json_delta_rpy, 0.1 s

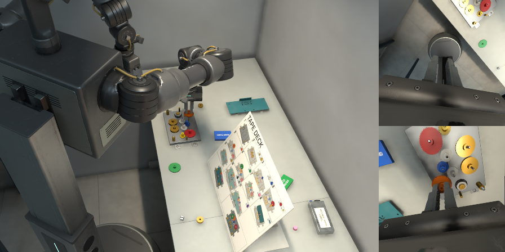R 552 -162 76, 0 0 -100, -48 88 0, 11. L 371 5 314, 0 0 -100, -34 -94 0, 19. Base. Camera -530 -716 1231, 62 32 -72, 46 -89 1

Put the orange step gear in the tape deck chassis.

{"right": {"position": {"x": 0.6, "y": -0.2, "z": -3.8}, "grip": 0.00}}
